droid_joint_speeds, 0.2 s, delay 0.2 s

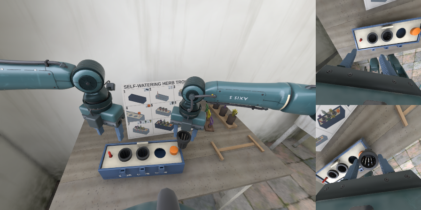R joints 93 29 -97 104 -89 84 88, 430 -77 181, 0 0 -100, -23 -97 0, 55. L joints 114 49 -109 123 102 -82 57, 372 181 243, 1 1 -100, -24 -97 -2, 67. Torso joints 483. Base. Head 4 38. Camera 115 6 574, 79 5 -62, 6 -100 0

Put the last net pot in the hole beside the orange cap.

[0.00, 0.00, 0.00, 0.01, 0.00, 0.00, 0.01, 0.52, 0.00, 0.00, 0.00, 0.01, 0.00, 0.00, 0.00, 0.39, 0.000, -0.020, -0.152, 0.48, 0.00, 0.00]
